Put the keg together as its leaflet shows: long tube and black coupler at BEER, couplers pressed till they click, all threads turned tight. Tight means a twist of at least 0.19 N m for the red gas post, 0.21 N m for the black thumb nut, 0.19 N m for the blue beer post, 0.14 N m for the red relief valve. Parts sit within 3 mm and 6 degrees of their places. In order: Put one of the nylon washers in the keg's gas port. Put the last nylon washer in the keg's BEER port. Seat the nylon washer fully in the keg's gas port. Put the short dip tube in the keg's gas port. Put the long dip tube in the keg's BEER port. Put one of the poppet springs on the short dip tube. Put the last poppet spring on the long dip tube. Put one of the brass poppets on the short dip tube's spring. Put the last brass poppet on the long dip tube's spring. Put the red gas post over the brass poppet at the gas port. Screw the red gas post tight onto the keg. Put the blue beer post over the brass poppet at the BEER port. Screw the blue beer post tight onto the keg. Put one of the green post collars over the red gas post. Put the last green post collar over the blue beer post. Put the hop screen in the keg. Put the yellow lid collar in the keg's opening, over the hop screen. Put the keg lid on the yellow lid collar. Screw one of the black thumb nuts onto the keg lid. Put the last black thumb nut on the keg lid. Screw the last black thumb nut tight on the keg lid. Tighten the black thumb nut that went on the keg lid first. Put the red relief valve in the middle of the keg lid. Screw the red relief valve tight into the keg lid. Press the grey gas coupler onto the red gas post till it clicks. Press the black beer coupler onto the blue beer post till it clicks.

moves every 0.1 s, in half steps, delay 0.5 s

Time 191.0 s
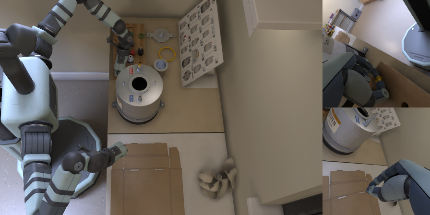C566 R483804333500600500574501567000t513537604i514546605m505537557r492535550e429775267 L477866460500600500517500599004t515473590i516451591m506463555r492465549e433774500

L503400487t500497499i500502499m500500501r500500501
L507398476m500500502e485464489
L514400467500498500500r500501502
L519406455m500500502
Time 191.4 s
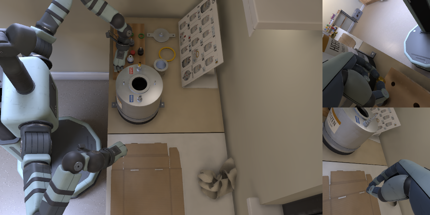C566 R482804333500600500574500567000t513537604i514546605m505537557r492535550e429775267 L476852460500600500517500599004t515474590i515452591m506463554r492464548e427765501

L525414442
L529424431500498500500
L533434422
L536446417
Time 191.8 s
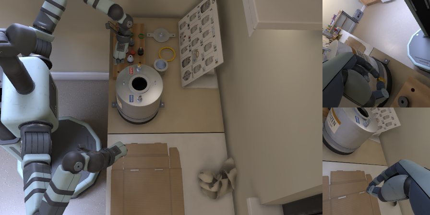C566 R482804333500600500574500567000t513537604i514546605m505537557r492535550e429775267 L478833456500600500517500599004t515473590i515452592m506463555r492465549e423759499

L537456413
L538464408500498500500
L540474406
L541486404
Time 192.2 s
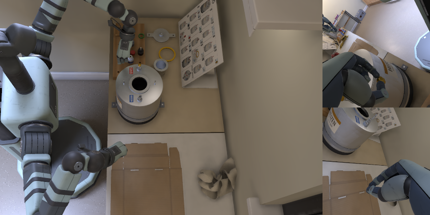C566 R482804333500600500574500567000t513537604i514546605m505537557r492535550e429775267 L485812442500600500515500599004t514473590i515452592m506463557r492465550e428750490

L542496406500498498500
L537502413
L527510433t500498499e542520444
L516520460
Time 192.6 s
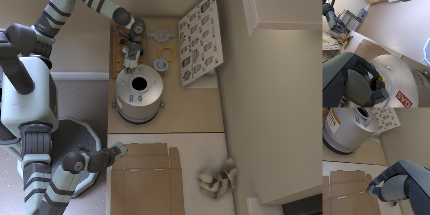C566 R483804333500600500574501567000t513537604i514546605m505537557r492535550e429775267 L494803422499600500514500599004t514473590i515452592m506463557r492465550e439747477

L507520484
L500510498
hold
hold
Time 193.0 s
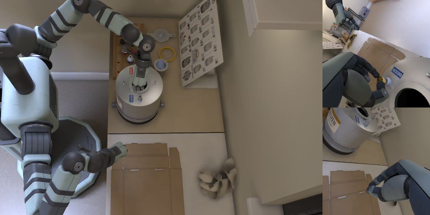C566 R483804332500600500574500567000t513537604i514546605m505537557r492535550e429775267 L503802402500600501514500599004t514473590i515452592m506463557r492465550e449749462

hold
hold
hold
hold
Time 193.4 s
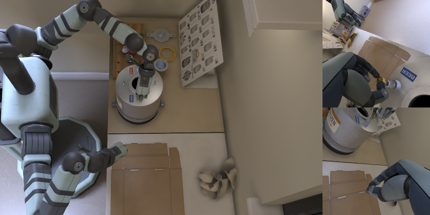C566 R483804333500600500574500567000t513537604i514546605m505537557r492535550e429775267 L505806398500600500513500599004t514473590i515452592m506463557r492465550e451751461

hold
L496500503
L497500505
hold
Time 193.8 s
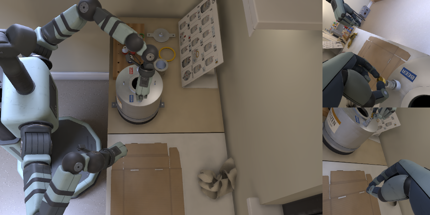C566 R483804332500600500574500567000t513537604i514546605m505537557r492535550e429775267 L505806398500600500513500599004t514473590i515452592m506463557r492465550e451751461

L496498503
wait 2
L498500500500500502500
L498500500501500506500
L500502500502500510500
L500500500502500512500
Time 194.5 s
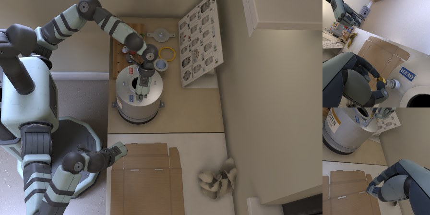C566 R482804333500600500574500567000t513537604i514546605m505537557r492535550e429775267 L504806399500600500513500599004t514474590i515452592m506463557r492465550e451751461

L498502500502500508500
L498504500501500504500
hold
L496502503
L496502503
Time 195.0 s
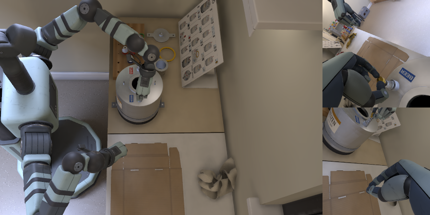C566 R482804333500600500574500567000t513537604i514546605m505537557r492535550e429775267 L505806399495600501514499599004t514474590i515452592m506463557r492465550e452752458

L496504503
hold
L498502500
L498504500
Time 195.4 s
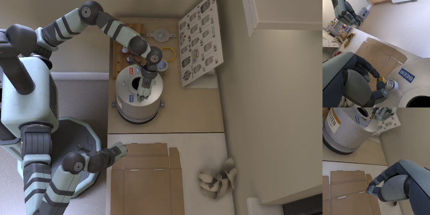C566 R482804333500600500574500567000t513537604i514546605m505537557r492535550e429775267 L505807398492600502514499599004t514474590i515452592m506463557r492465550e453752457

L496498503
L496498503
hold
hold
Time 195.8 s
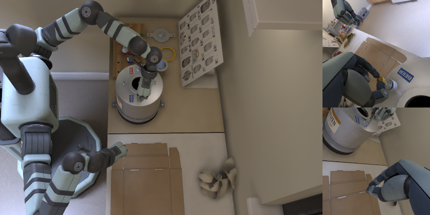C566 R482804333500600500574500567000t513537604i514546605m505537557r492535550e429775267 L504807399492600502514499599004t514474590i515452591m506463557r492465550e453753457

hold
hold
hold
L498498500
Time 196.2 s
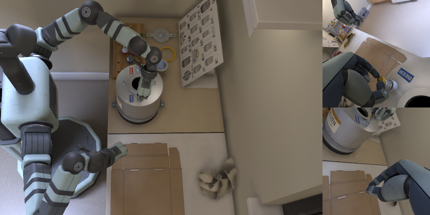C566 R483804332500600500574500567000t513537604i514546605m505537557r492535550e429775267 L504807398492600502514499599004t514474590i515452591m506463557r492465550e453753457

L498494500
L498494502500500498500
L498496502501500496500
L500498500501500494500
L500500500
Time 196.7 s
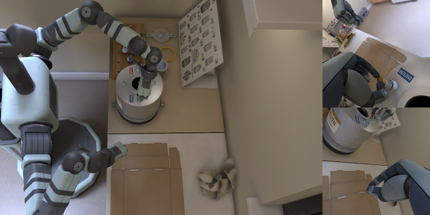C566 R482804333500600500574500567000t513537604i514546605m505537557r492535550e429775267 L505807398492600502514499599004t514474590i515452591m506463557r492465550e453753457

L498500500500500498500
L498500502500500498500
L498500502
L496502503
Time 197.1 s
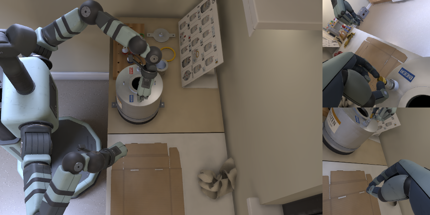C566 R482804333500600500574500567000t513537604i514546605m505537557r492535550e429775267 L505807398494600503514498599004t514474590i515452591m506463557r492465550e452752457

hold
L496502501
L498502500
L498504502
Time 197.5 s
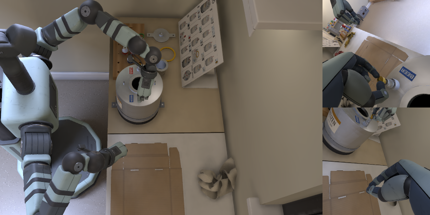C566 R483804332500600500574500567000t513537604i514546605m505537557r492535550e429775267 L505807398495600502514498599004t514474590i515452591m506463557r492465550e452752457

L496504503
L496506503
hold
L498502500
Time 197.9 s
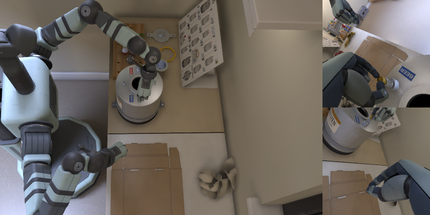C566 R482804333500600500574500567000t513537604i514546605m505537557r492535550e429775267 L505808398496600502514498599004t514474590i515452591m506463557r492465550e452752458

hold
hold
hold
hold
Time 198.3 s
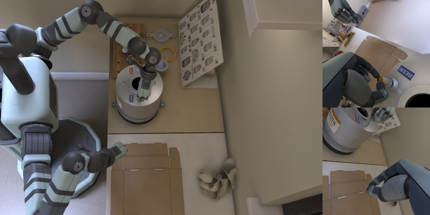C566 R482804333500600500574500567000t513537604i514546605m505537557r492535550e429775267 L505809398495600502514498599004t514474590i515452591m506463557r492465550e453753458

L496500503500498500500t500499500i500501500
Lt500501500i500499500
L496498503500498500500
L498498502500498500500t500502500i500498500
L498496502500498500500t500504500i499494500m500500502r500500502
L498488502t500506500i499492500m500501504r500501504
